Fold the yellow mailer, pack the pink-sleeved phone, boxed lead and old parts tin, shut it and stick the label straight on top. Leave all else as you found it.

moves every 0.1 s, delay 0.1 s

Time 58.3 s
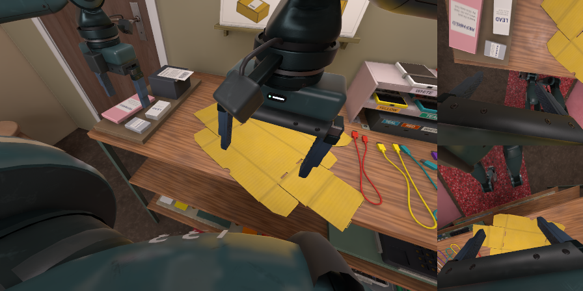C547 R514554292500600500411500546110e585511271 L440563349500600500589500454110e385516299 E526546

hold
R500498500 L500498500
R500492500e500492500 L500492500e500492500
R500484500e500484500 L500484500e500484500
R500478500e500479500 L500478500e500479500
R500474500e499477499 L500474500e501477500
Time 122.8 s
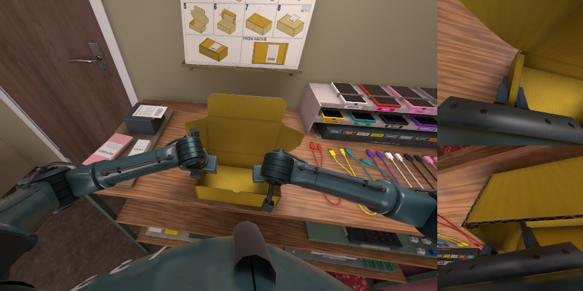C545 R542625333523586546403517517037e598578278 L484627344507590543599500484010e409584300 E508545

R503502500504500508490
R502503500505500509490
R501503500505500508493
R501500501504500504480
R501500501502500501500
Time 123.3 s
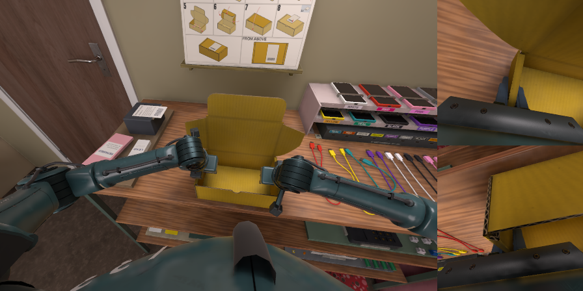C545 R544626332510584553402500517010e605578270 L484627344507590543599500484010e409584300 E508545

hold
hold
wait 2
R501504503494500501508e499495505
R501508505487500502500e496493510
R502512503487501502500
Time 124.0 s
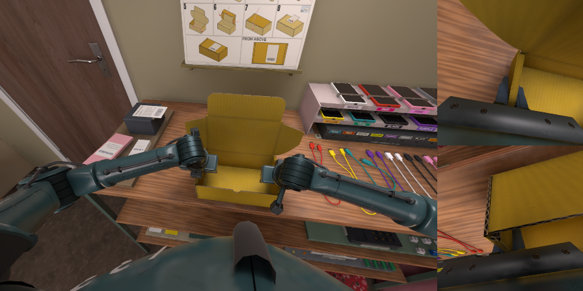C545 R544626334508586550401500516010e605578271 L484627344506590542599500486010e409584300 E508545

R502512502494502501508
R502513500497502500500
R502516500
hold
hold
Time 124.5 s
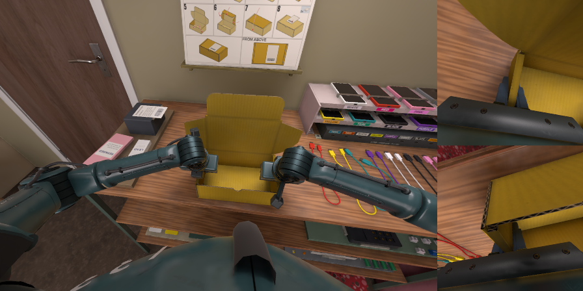C545 R544627334507590543401499516011e605577273 L484627345506590543599500487010e410585301 E508545

hold
R502514500498501500490 L501508498499504500500
R502513500499501499510 L502511498499505501510
R503512500500501496504 L502511498501505504505
R504511500501501492518 L498506501504503507514
R504506500503501488500 L496505501507502510500
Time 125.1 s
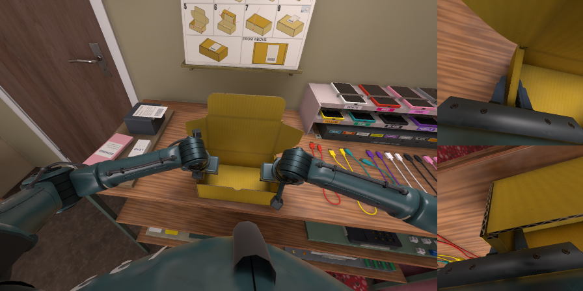C545 R544629334509590543401502517016e604577273 L484628344505590543599503484018e410585301 E508545

R504506500504500487500 L496505501508502511500
R501509499503500491500 L498508500505501508500
R499512499 L500511499
R498515499 L500514499e501502499
R498516499 L501515499
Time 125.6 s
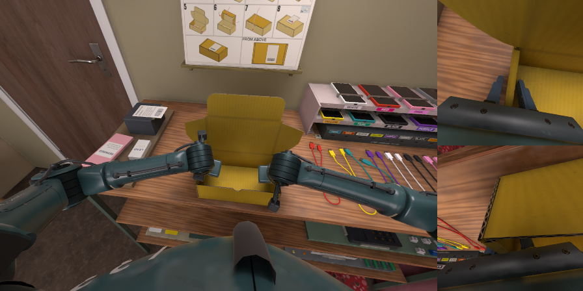C545 R546628334522586546403516516030e601577276 L483628345495587550597516482030e413585302 E508545

R498516499 L500515499
R498516499501501498500
hold
hold
R498509505503499503500 L502508500502497497500
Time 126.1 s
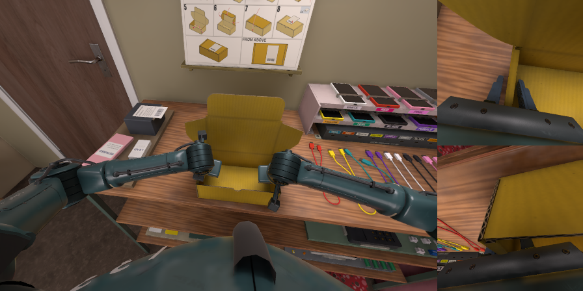C545 R546629334521587544403516516030e601577276 L483628345495587549597516482030e413584303 E508545

R497502510504497507503 L503503500502494492503
R498497510504498509500 L503497501502495490500
R497491504504499509500 L502491501502498490500
R497479497503500506500e509491496 L500480497502499494500
R498469493e507486501 L498469493501499498500
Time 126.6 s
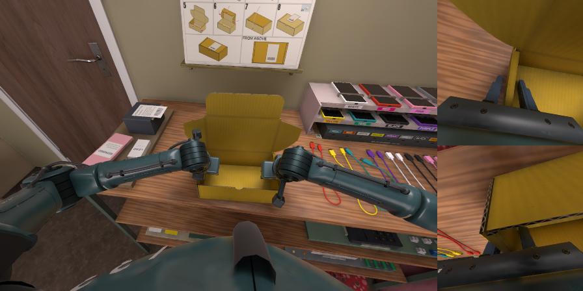C545 R545626336508588548401502513033e605576271 L484626343505588548599502486033e409584300 E508545

R500465492 L499465493
R499466491 L499465493
R499465492 L499465492
R500468492500501500495 L495468491499500500540
R506480490497506504500 L479481489495502501540e482486499
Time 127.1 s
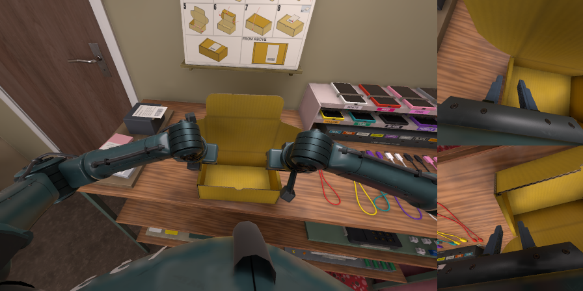C545 R544608332506587549401500513033e608569273 L484608339506587549599500487033e409580303 E508545

R511493489493510508500 L461494488491503502540
R513499489492512509500 L451500490489504503540
R513499489492513509500e511496488 L449501495489504503540
R513499489492513510500 L452502502491503502540
R514500489493513510500 L457502508493502502537
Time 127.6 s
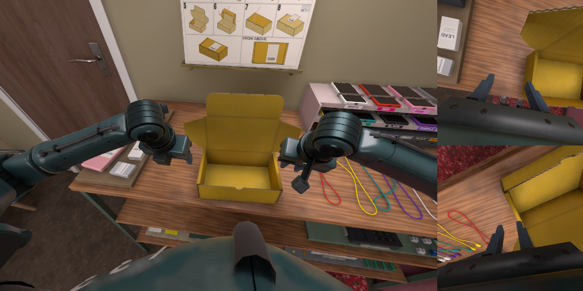C545 R549602326502592539406489531028e612567269 L464602334505594534598501481070e392571296 E508545

R514500489492513510500 L458502513493502502500
R513499489492513510500 L458501517493502501500
R513499489492513510500 L456501519494502501500
R513498489493512509500 L456501520494502502500
R513498489492512509500 L456501520494502502500
